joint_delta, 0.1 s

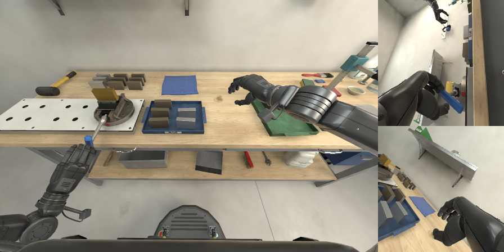R joints 70 69 -62 130 -138 41 -134, 484 -171 173, 53 26 -81, 69 43 58, 31, tips 15 24 124, 21 70 125, 5 69 125, -13 70 122, -27 72 109. L joints -16 98 -58 125 82 87 -77, 314 390 38, 96 26 -14, -29 73 -62, 33, tips 15 -23 124, 21 -71 126, 4 -71 125, -13 -71 121, -28 -73 110. Torso joints 308. Camera 83 1 464, 65 0 -76, 1 -100 0

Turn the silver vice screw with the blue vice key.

Rt500500500i500500500m500500500r500500500l500501500 L508460500491529557768500t500500500i500500500m500500500r500500500l500500500
